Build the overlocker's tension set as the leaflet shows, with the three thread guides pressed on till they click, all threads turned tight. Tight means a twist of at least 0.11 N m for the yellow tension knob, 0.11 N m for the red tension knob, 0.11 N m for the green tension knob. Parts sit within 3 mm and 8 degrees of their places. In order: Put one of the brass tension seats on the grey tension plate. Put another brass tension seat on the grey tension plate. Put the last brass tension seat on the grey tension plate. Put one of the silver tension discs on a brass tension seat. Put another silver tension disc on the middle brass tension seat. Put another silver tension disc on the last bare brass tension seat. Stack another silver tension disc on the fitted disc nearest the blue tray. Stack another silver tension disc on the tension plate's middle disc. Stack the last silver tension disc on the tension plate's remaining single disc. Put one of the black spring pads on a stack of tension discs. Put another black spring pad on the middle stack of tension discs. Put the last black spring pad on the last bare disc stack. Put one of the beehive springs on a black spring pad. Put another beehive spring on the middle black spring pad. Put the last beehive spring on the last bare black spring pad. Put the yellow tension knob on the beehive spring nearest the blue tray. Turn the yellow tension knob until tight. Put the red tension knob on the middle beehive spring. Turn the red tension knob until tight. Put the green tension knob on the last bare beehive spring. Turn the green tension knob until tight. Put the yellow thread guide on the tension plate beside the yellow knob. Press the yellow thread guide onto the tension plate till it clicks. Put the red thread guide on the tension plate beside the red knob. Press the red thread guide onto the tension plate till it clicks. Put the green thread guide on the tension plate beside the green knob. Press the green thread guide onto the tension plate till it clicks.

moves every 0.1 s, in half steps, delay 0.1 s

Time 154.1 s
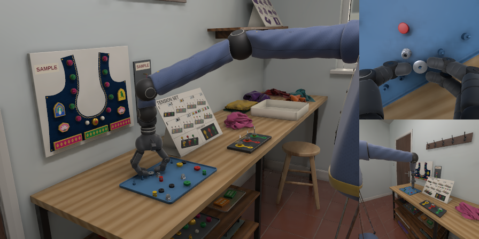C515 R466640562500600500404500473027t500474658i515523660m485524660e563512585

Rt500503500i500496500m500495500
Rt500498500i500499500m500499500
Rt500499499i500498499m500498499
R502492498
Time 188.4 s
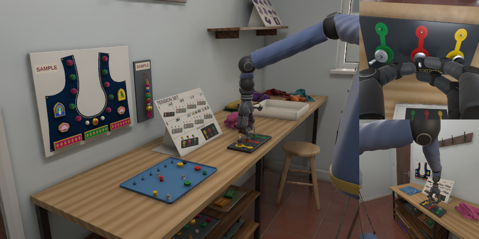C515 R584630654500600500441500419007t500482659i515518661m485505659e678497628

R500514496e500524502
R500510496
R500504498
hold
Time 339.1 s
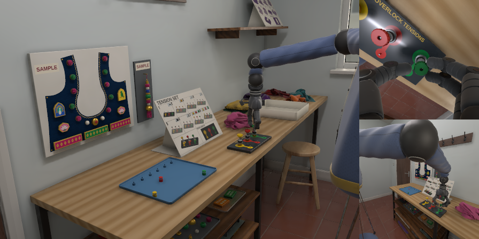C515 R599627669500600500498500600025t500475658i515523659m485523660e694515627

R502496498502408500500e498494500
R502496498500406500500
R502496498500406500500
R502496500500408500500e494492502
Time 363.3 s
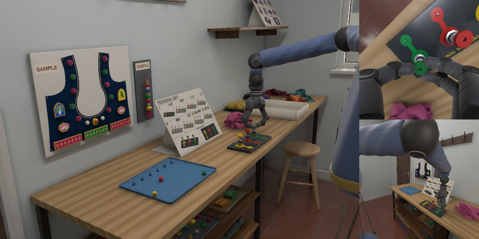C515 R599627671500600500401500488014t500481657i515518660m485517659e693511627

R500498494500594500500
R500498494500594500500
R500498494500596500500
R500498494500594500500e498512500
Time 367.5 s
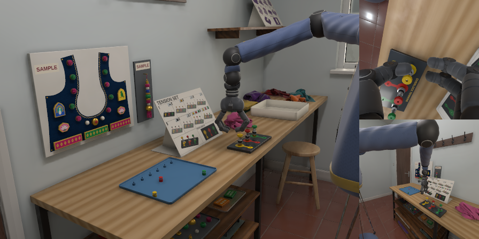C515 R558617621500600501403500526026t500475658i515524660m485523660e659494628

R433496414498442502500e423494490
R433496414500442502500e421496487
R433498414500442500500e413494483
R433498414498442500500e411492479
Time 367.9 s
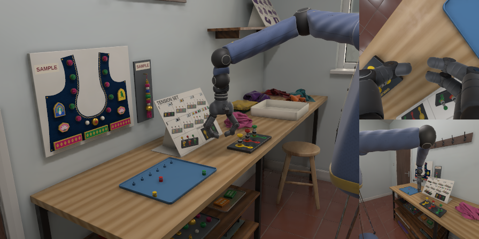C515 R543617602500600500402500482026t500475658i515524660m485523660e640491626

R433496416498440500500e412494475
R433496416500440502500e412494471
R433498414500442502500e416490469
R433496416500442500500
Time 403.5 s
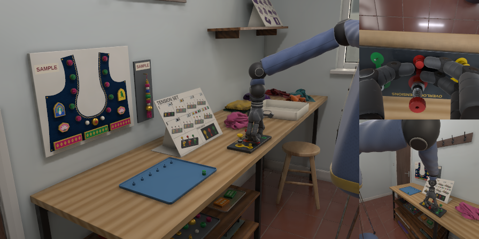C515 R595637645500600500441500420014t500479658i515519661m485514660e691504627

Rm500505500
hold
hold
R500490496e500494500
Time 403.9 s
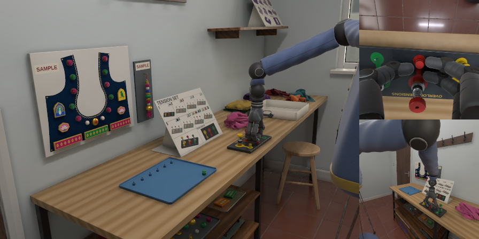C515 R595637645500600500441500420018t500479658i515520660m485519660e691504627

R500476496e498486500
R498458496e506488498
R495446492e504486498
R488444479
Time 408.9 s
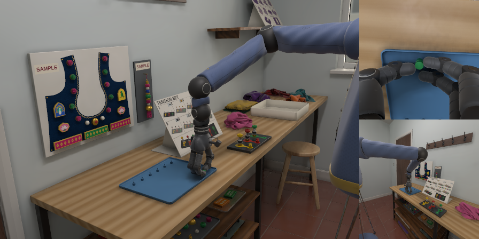C515 R520641560500600500441500419008t500482659i515516660m485509660e600509613

hold
R500492498i500497499
R500480498
R502466498i500496498m500499500
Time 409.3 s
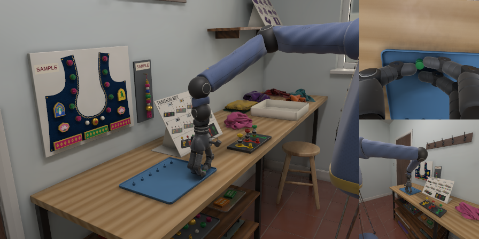C515 R520640560500600500441500419006t500484658i515516660m485509659e600508613

R504452500
R511442509
R522436522e539460517
R537438541e556458523
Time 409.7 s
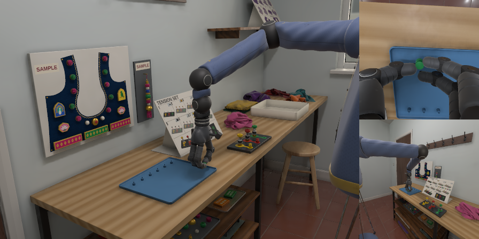C515 R521631561500600500441500419005t500484658i515515660m485508659e604503615

R555452563e580468531
R566468576
R570482580
R572492580500502498500
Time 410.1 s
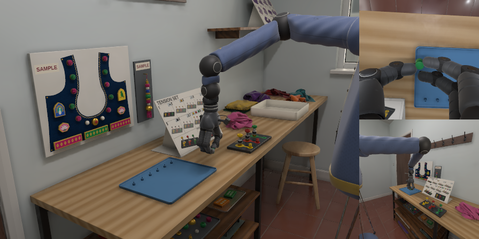C515 R532621574499600500441500419005t500484658i515515660m485508659e620495621

R572496580e592498524
R572496580e593496520
R570496580e597502518
R572500580e593506514
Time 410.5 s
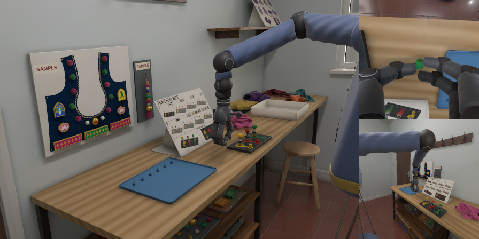C515 R548620592500600500441500420005t500484658i515515660m485508659e642495626

R572498582e590504509
R572496582e586502505
R572496580e586506503
R572496580e586510501
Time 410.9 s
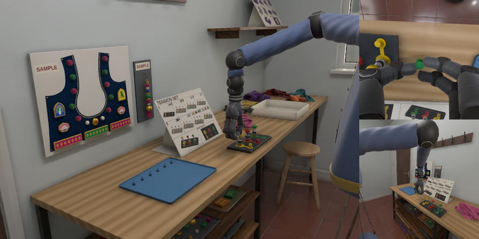C515 R564620611500600500441500420005t500484658i515515660m485508659e662495629

R572498580e578510498
R572498580e575510496
R570496580e567506493
R572496580e567506491
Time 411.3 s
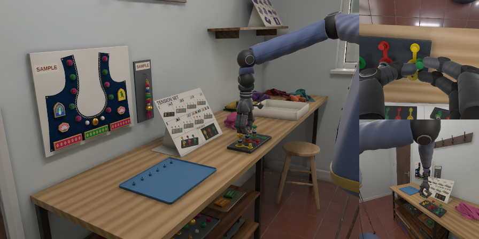C515 R579620629500600500441499419005t500484658i515515660m485508659e680497628

R572496580e561510491
R570496578e557508491
R566496576e545508492
R559498569e537510493
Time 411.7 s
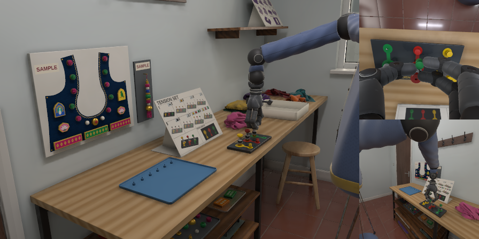C515 R595620648500600499441499419005t500484658i515515660m485508659e695498626

R550500556e529510494
R537502541e520504496
R526504526
R515504513
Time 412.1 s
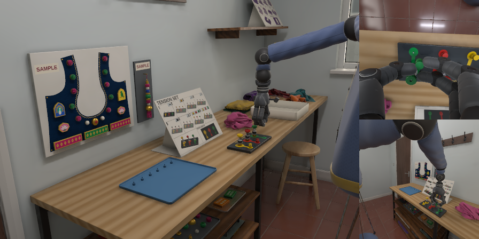C515 R606621661500600499441499420005t500484658i515515660m485508659e702499624

hold
R500498498
hold
hold
hold
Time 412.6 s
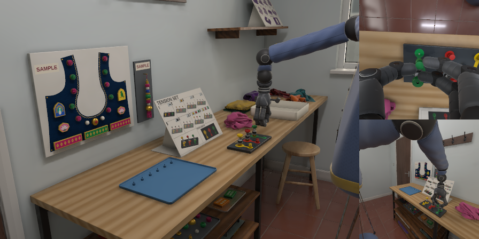C515 R608622663500600500441500420005t500484658i515515660m485508659e702500624

hold
R498494496
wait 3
R502514496
R502530496
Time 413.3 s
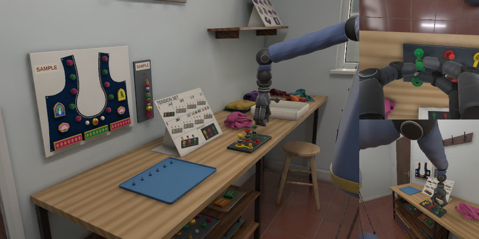C515 R608622663500600500441500420005t500484658i515515660m485508659e702499624

R500542498500500502500
R500544498
R502538498
R500526498
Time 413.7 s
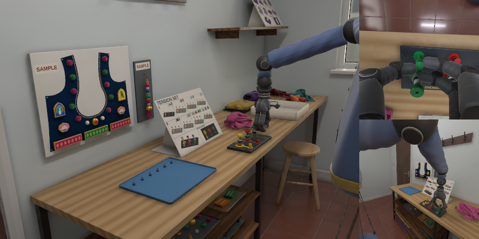C515 R608631663500600500441500420005t500484658i515515660m485508659e700503625

R500516496
R500508496
R500506496
R500504498
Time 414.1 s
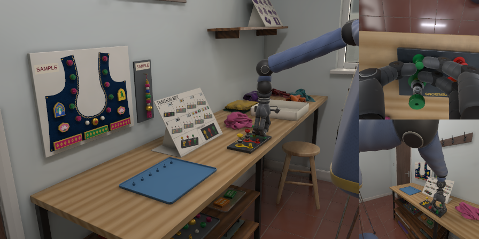C515 R608636663500600500441500420005t500484658i515515660m485508659e700505625

R500506498e488498503
R500508498e486498503
Re494502502
hold
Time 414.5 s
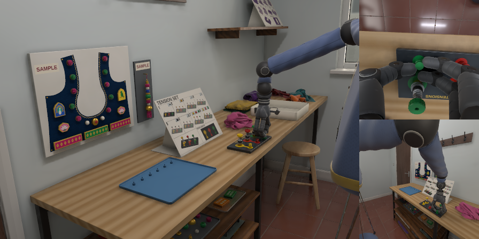C515 R608638663500600500441500420005t500484659i515515660m485508659e698504626

hold
hold
Ri500498499
Rt500501500i500499500
Rt500499500i500501500m500501500
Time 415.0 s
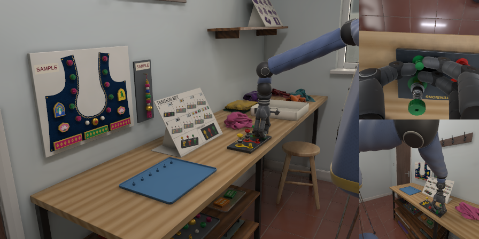C515 R608638663499600500441500420005t500484659i515515660m485508659e699504625

Rt500498500i500502500m500503500
Rt500496500i500504500m500504500
Rt500495500i500505500m500505500
Rt500497500i500503500m500508501
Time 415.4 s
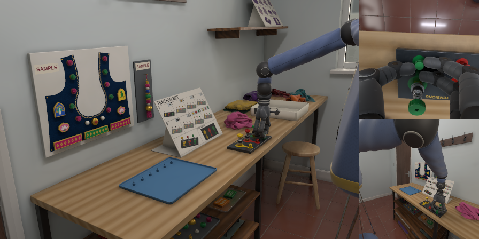C515 R608638663499600500441500420011t500481659i515518660m485511659e699504625

Ri500501500m500507501
hold
Rm500503500
R500494496
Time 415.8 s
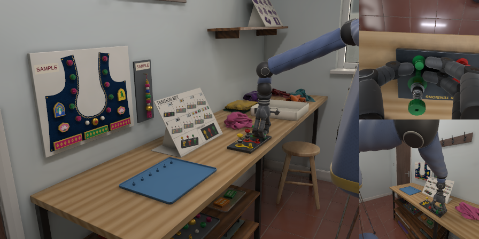C515 R608638663499600500441500420018t500479659i515520660m485518660e699504625

R500486496
R500478498
R500472498
R500472496
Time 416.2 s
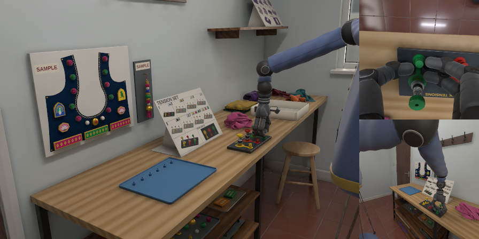C515 R608635663499600500441500420019t500479659i515520660m485520660e699504625

R499480488
R498490480
R496498478
R498502478
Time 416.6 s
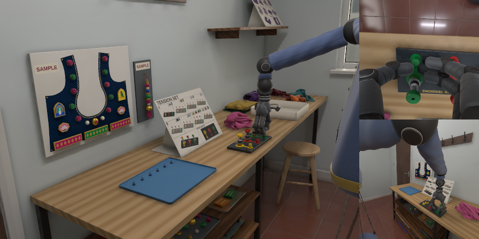C515 R608633660499600500441500420019t500479659i515520660m485520660e701503625

R499504484
R500504494
R500506498
R500508498
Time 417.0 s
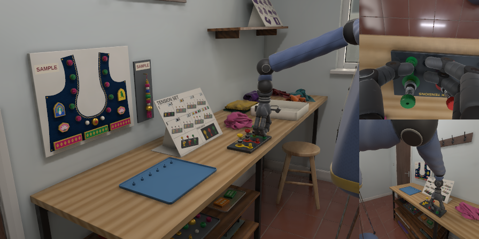C515 R608634658500600500441500420019t500479659i515520660m485520660e701504625

R500510496
R500512496
R498516496
R498518496t500500503
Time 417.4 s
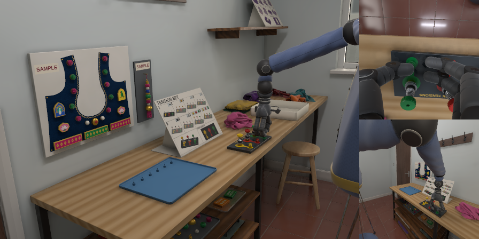C515 R608635659500600501440500420018t500479656i515520660m485520660e700504625

R498520494
R498522494t500499505
Rt500499506
R498518494t500499507
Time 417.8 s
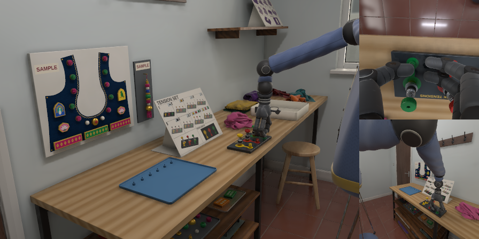C515 R608636659500600501440501420018t500480655i515520660m485520660e700504625

R498512494t500499508
R498502494t500498508
R499494492t500497508
R498486496e498492500
R502488504e498490500
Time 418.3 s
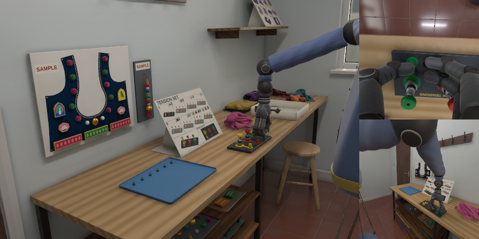C515 R608634659500600501440501420018t500479660i515520660m485520660e700504625

R503490512t500498502e498500500
R507496515t500499499
R507500517t500500497
R503508510t500500497
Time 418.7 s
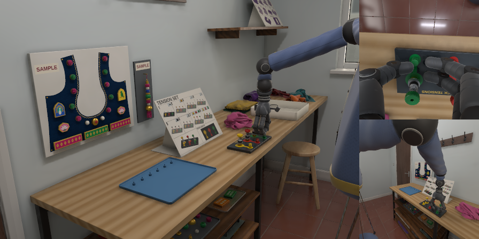C515 R608633661500600500441500420019t500478663i515520660m485520660e700503625

R500516500t500501497
R498518496t500501498
R498514496
R500506498
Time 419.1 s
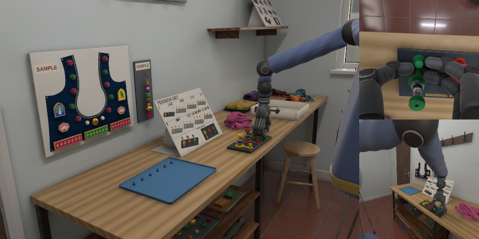C515 R608637663500600500441499420019t500479659i515520660m485520660e699504625

R500500498
hold
hold
Rt500504500i500496500m500496500
Rt500505500i500495500m500495500
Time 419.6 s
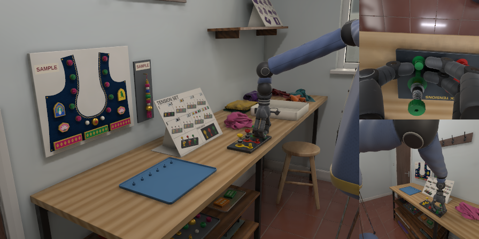C515 R608638663499600500441500420018t500479659i515520660m485520660e699505625

Ri500495500
Rt500499499i500495500m500495500
Rt500498499i500495500m500495500
Ri500500499m500495500
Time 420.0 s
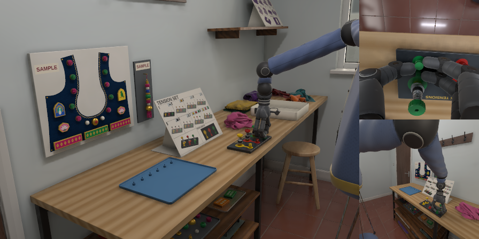C515 R608638663499600500441499420010t500482659i515515660m485515660e699505625

Ri500501499m500495500
Rm500495500
Rt500502500i500498500m500501500
Ri500497500m500502500
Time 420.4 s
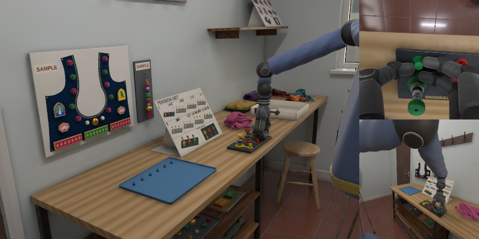C515 R608638663499600500441500420009t500481658i515515660m485508660e699505625

Rt500502500m500502500
R500494496
R500492498i500497499
R500492498t500502499
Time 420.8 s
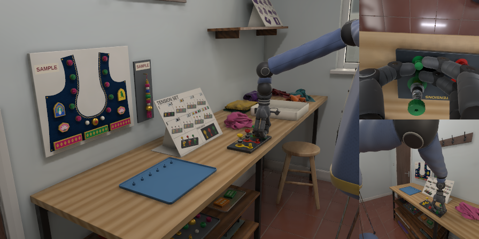C515 R608638663499600500441500420008t500482659i515514660m485510660e699505625

R500490498
hold
hold
hold
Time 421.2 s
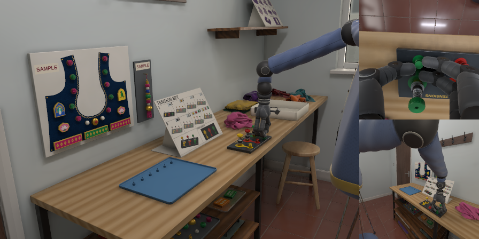C515 R608637663499600500441500420007t500482659i515514661m485510660e699505625

Rt500501500i500498499
Rt500499500i500499500
Rt500498500i500502500m500502500
Rt500497500i500503500m500503500
Rt500496500i500504500m500505500
Rt500493500i500508499m500511500
Rt500487500i500514499m500518500
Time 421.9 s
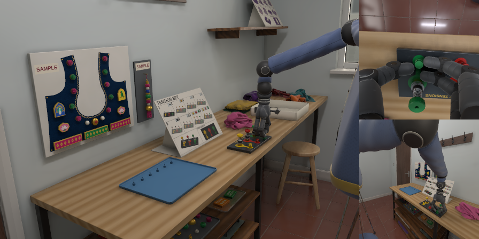C515 R608637663499600500441500420015t500478659i515518661m485514660e699505625

Rt500491500
Rt500494500
hold
R500488496
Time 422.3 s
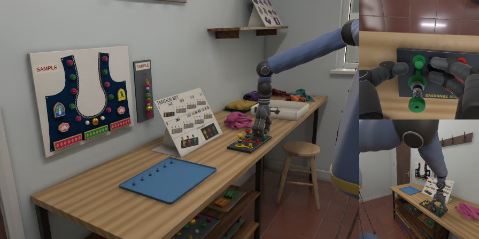C515 R608637663499600500441500420039t500468659i515530660m485530660e699505625

R500474496
R500458496t500501500
R500442496
R496424496
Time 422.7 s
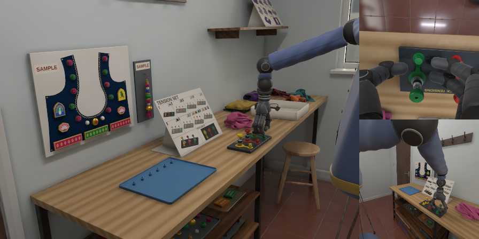C515 R608631662499600500441500420040t500468659i515531660m485531660e701503625

R491410493e498472498
R481404488
R467402481
R454412474
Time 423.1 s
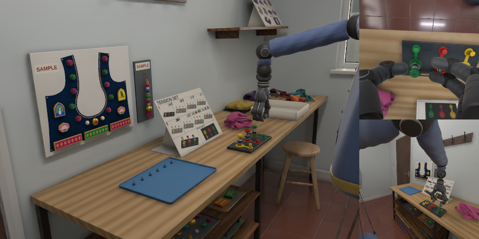C515 R605612661499600500441499420040t500468659i515531660m485531660e703498624

R440430469
R437452467e443470509
R440470469e445470508
R454484474e455472504
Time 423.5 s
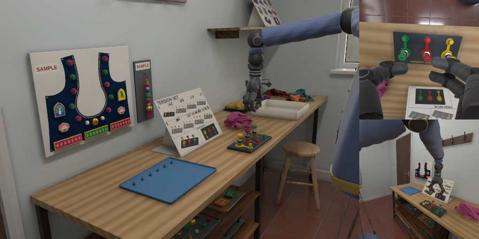C515 R593599655500600500441500420040t500468659i515531660m485531660e695491625

R467492481e462478503
R481494486e476488502
hold
hold
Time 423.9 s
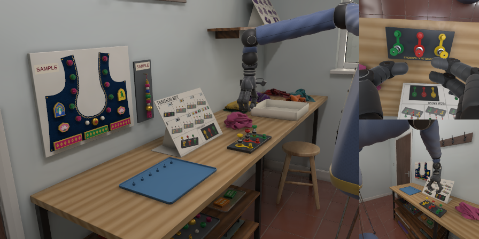C515 R586598652500600500441500420040t500468659i515531660m485531660e688486625

hold
hold
hold
hold
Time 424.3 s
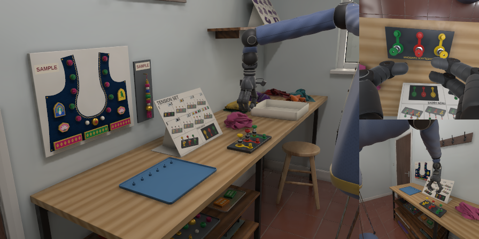C515 R586598652500600500441500420040t500468659i515531660m485531660e688486625

hold
hold
hold
hold
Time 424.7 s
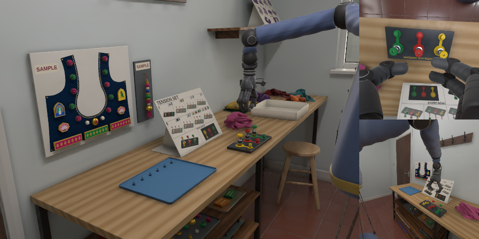C515 R586598652500600500441500420040t500468659i515531660m485531660e688486625

done
